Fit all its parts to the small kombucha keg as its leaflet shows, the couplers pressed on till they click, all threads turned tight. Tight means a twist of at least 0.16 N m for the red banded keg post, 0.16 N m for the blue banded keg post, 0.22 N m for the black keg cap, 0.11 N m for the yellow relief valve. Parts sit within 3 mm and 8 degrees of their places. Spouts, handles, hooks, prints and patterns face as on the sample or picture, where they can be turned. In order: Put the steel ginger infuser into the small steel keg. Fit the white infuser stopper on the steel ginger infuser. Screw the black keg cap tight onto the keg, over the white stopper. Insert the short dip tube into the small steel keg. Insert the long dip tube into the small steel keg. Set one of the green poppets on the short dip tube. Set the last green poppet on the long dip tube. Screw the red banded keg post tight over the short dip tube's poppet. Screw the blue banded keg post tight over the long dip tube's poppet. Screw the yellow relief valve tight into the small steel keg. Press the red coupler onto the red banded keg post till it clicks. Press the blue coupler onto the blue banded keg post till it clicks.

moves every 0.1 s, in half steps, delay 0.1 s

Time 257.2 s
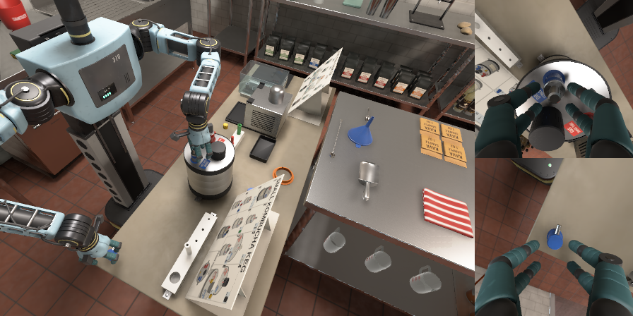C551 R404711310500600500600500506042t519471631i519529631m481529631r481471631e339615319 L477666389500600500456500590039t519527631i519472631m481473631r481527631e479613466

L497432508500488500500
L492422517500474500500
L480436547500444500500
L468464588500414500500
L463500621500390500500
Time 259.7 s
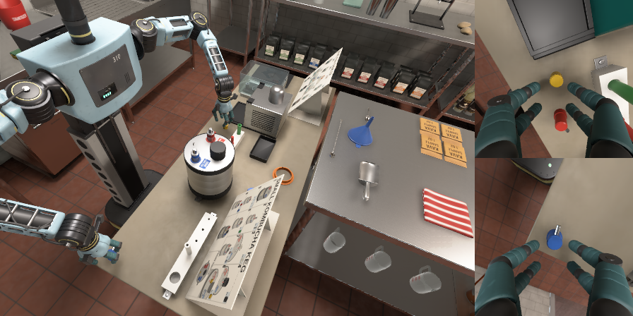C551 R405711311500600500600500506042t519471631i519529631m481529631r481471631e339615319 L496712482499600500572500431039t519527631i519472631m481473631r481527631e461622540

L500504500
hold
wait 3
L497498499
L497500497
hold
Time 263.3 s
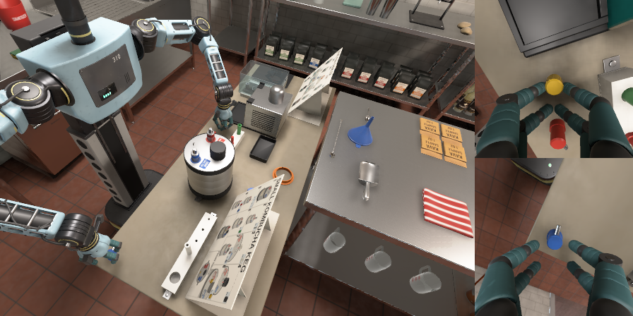C551 R405711311500600500600500506042t519471631i519529631m481529631r481471631e339616319 L495718479500600500574500433020t519518631i519482631m481491628r481509628e463625537

L462406456500450500500i500511496r500499500
L450400435501438502500t500492498i500513495m500502499r500497499
L442400419500432500500t500491497i500515494m500504498r500496498
L441404411501430502500t500490496i500517493m500506497r500494497
L442408408501430502500t500488496i500518493m500507497r500494497
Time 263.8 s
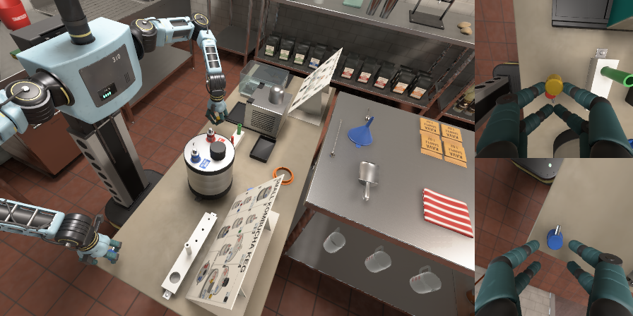C551 R404711311500600500600500506042t519471631i519529631m481529631r481471631e339616319 L486699468500600500594500467019t519518631i519482631m481493628r481507628e463621538

L445412404501432502500t500487495i500520491m500508496r500493496e551498439
L448414398501432502500e559494422
L453414394500430500500e562490405
L459416391500430500500
L465418391500430500500
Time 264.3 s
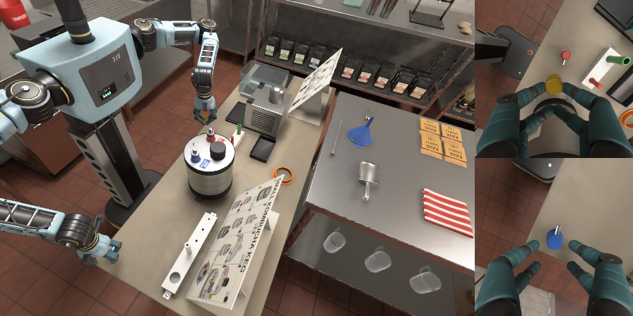C551 R404711311500600500600500506042t519471631i519529631m481529631r481471631e339615319 L476680446500600501598500518019t519517630i519483631m481494627r481506627e473620524

L470420388498430501500
L477424385498432501500
L485428381498432501500
L494438377498434501500
L506450374498440501500
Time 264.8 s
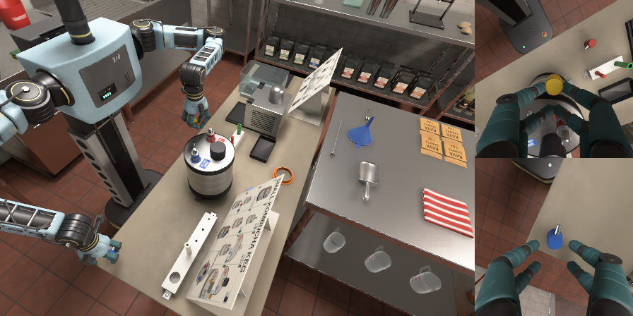C551 R404711310500600500600500506042t519471631i519529631m481529631r481471631e339615319 L471663421500600501577500564019t519517630i519483631m481494627r481506627e483617499

L513476390497454499500
L513512423497474499500
L510532460
L507530486
hold
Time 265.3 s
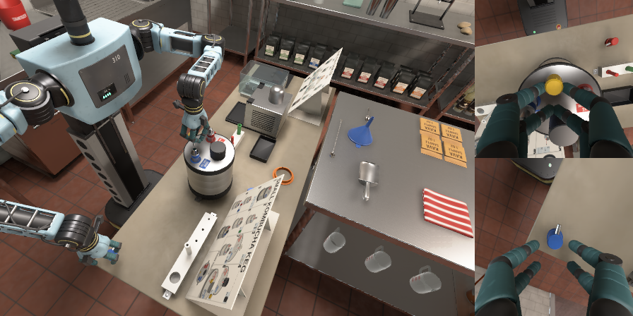C551 R404711310500600500600500506042t519471631i519529631m481529631r481471631e339615319 L472662402499600501559500581019t519517630i519483631m481494627r481506627e483615478

L501506502t500490496i500517493m500504498r500496498
Lt500494498i500511496m500498501r500502501
Lt500495499i500509497m500497502r500503502
Lm500497501r500503501
hold
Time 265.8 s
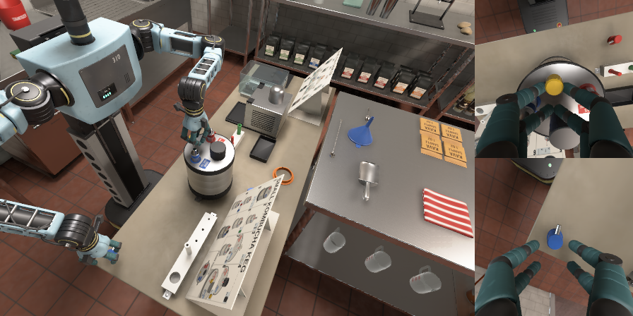C551 R404711310500600500600500506042t519471631i519529631m481529631r481471631e339615319 L473663402500600500559500581020t519518631i519482631m481492628r481508628e483616477

hold
hold
L500498504
L501498506
hold
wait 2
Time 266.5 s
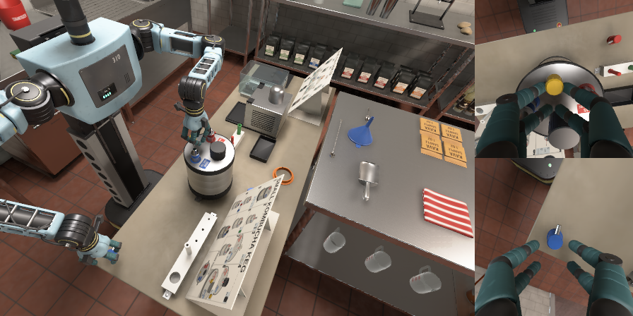C551 R404711310500600500600500506042t519471631i519529631m481529631r481471631e339615319 L473663402500600500559500581020t519518631i519482631m481491628r481510628e483616478

hold
L498502501
L498506501
L500510500
L501510502
L501510502
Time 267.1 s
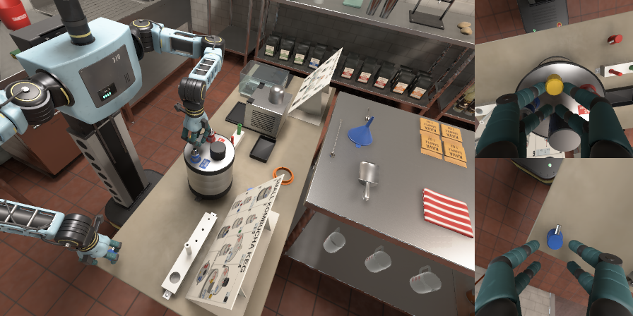C551 R404711310500600500600500506042t519471631i519529631m481529631r481471631e339615319 L473665402500600500559500581020t519518631i519482631m481491628r481510628e483616478

L501510502
L499512503500498500500
L499512503
L499512503
L499510503
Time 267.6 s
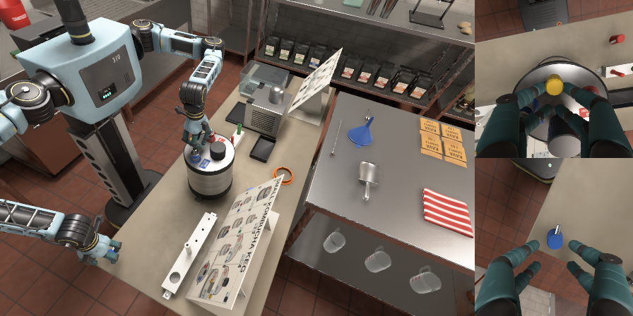C551 R404711310500600500600500506042t519471631i519529631m481529631r481471631e339615319 L473667402500600500558500581020t519518631i519482631m481491628r481510628e482618478

L499508503
L499506503
L500508504t500493497i500511496m500502499r500498499
L500510504t500491497i500513495m500504498r500496498
L500512504t500490497i500515495m500506498r500494498
